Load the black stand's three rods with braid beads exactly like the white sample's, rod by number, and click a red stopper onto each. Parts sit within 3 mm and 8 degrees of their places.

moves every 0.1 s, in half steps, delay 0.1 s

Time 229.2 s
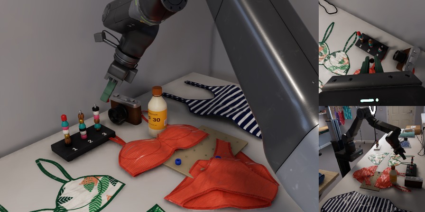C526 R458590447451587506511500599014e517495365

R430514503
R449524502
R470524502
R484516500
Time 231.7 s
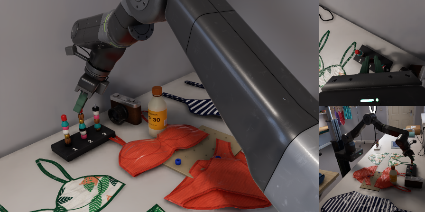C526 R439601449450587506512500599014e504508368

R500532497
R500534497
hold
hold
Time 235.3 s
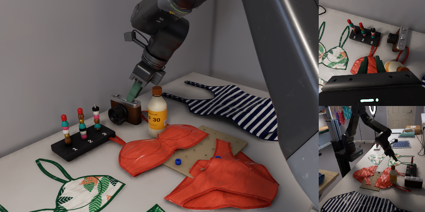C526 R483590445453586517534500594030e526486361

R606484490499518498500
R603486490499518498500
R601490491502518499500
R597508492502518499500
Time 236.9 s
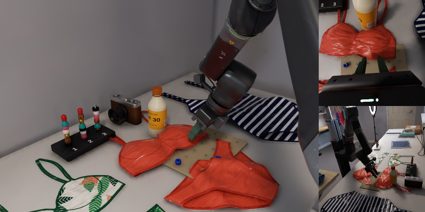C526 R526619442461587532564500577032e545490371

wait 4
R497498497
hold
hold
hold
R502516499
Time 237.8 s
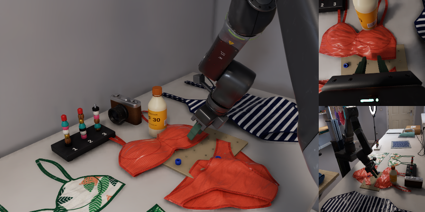C526 R525619442461587531564500577032e545490371

R502534499
R500538500
R499526498
R500516497
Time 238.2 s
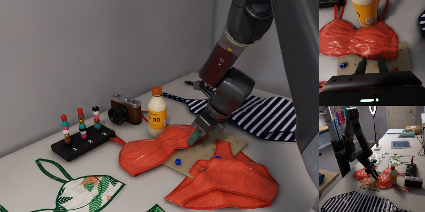C526 R526625442461587531564501577032e544494374

R500508497
R503504497
R505500493
R508498491
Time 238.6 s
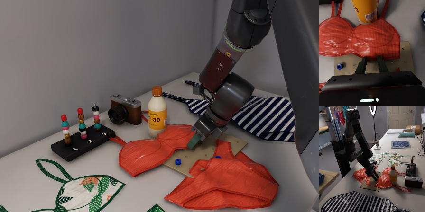C526 R526627442461587532564500577032e544495375

R509496489
R514498488
R517498485
R518498481
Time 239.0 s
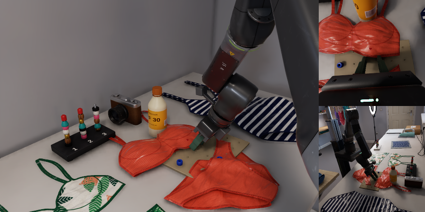C526 R527627441461587532564500577032e546495375

R518498481
R515498484
R512498489
R506498492
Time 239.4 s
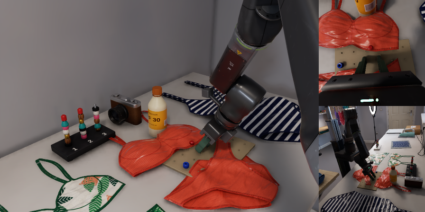C526 R531627437461587532564500577032e548493374

hold
R499496498
R494488502
R493474504
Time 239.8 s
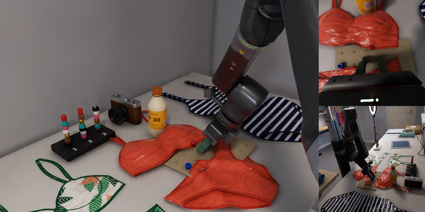C526 R532627437461587532564500577032e549493374

R493464504
R494464502
R496468501
R497482500
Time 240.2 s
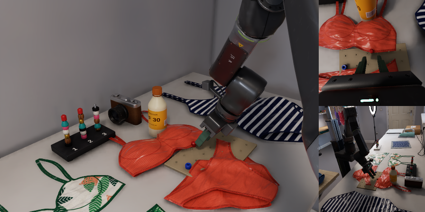C526 R531621438461587531564500577032e548489371

hold
hold
hold
R497498500500490500490
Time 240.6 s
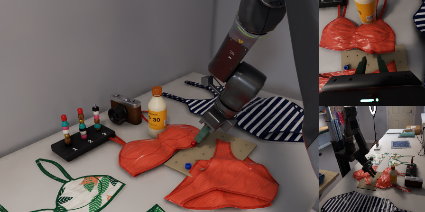C526 R530619438461587531564500577032e548488370

R493498504500480500500
R491498505502472499500
R490498504502466499500
R489498502500462500500
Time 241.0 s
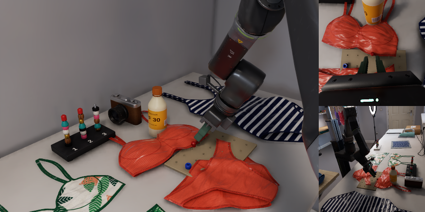C526 R529619439457587525550500586022e548490371

R487498503498462501500
R488498505500462500500
R490500504501462502500
R490498504501462502500
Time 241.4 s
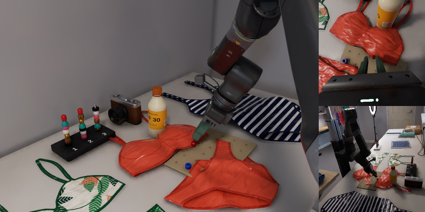C526 R526619440452587512524500597022e549494375

R491498502500466500500
R490498501500472500500
R491498502500478500500
R494498502500484500500
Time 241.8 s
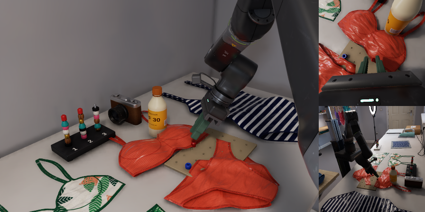C526 R525619441450587500500500600022e548498378

R496498501500490500500
R497498500
hold
hold
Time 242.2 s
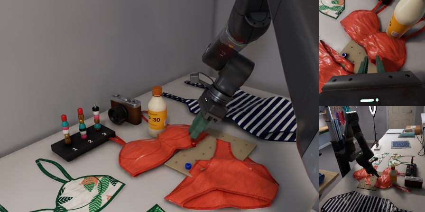C526 R524619442450587497494500600022e547500379

R497518497
R497534497
R499536498
R500524497
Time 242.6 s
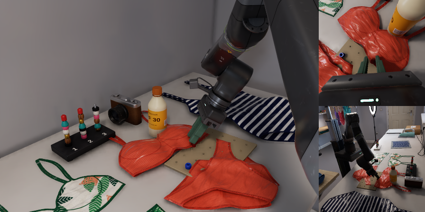C526 R523624442450587497494500600022e547502381

R500516497
R500508497
hold
hold
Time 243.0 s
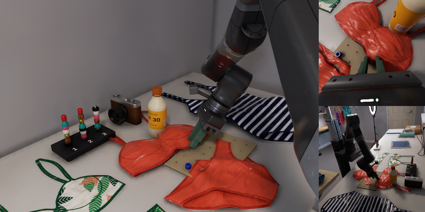C526 R524627442450587497494500600022e547505382

R499498498500500500478
hold
hold
hold
hold
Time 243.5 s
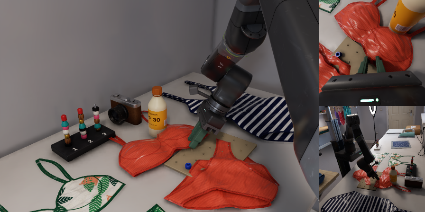C526 R523627442450587497494500600022e547505382

hold
hold
hold
R500470497
R500440497
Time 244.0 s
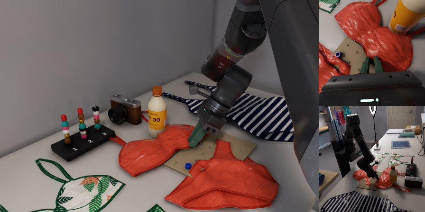C526 R523627442450587497494501600014e547505382

R500412497500502500500
R500400497500504500500
R500390500
R499390498500504500500
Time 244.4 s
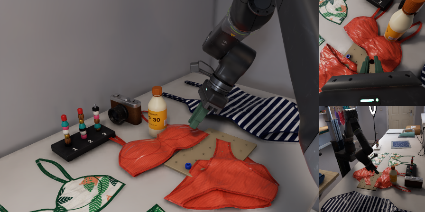C526 R524608442450587498496500600014e548495375

R494392500500504500500
R487396501500504500500
R461418507500506500500
R434444513500506500500
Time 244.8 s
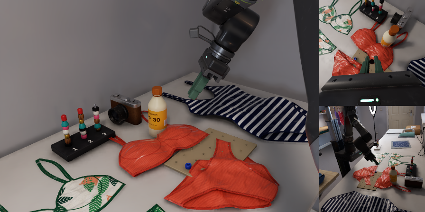C526 R522585443450587500500500600014e548484365

R411478517500504500500
R401504520500504500500
R397518522501506502500
R397520522501506502500
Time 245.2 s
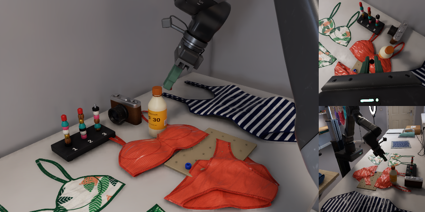C526 R505582447451587501503501600014e540484364

R397522522501506502500
R395524520501506502500
R397522522501506502500
R398522520500506500500
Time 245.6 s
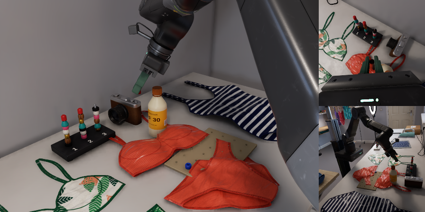C526 R480587452450587503508500600014e528492368

R402524522
R408524519501504502500
R425522515
R443518510503502500500
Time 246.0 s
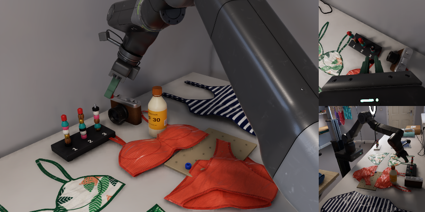C526 R459593457451587505511501599014e516503372

R461514507
R477508504
R490504501
hold
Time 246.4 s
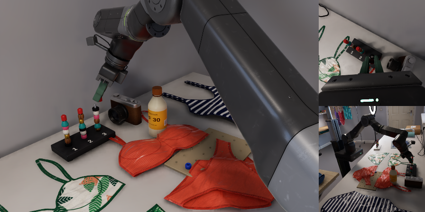C526 R452596459451587506511500599014e511510374

hold
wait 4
R503498497
hold
hold
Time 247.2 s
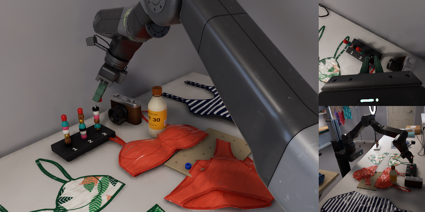C526 R452596459451587506511500599014e511510374

hold
R486500499
R473502500
R477506499
R492508499
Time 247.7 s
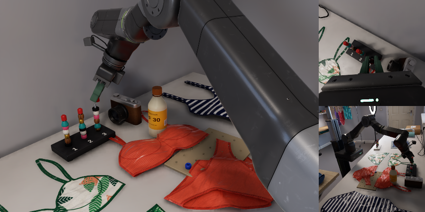C526 R450596459451587506511500599014e509512374

R499510498
R500512497
R500518497
R502524499
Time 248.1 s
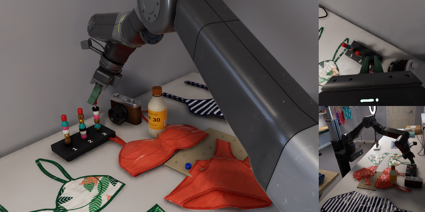C526 R448599459451587506511500599014e508514374

R502530499
R502534499
hold
R499534498
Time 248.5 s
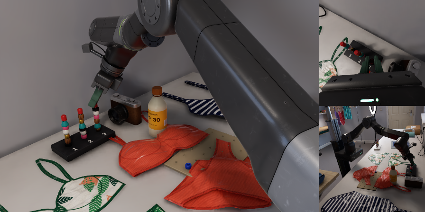C526 R448601459450586506511499599014e508515375

hold
hold
hold
R500516497
R500502497
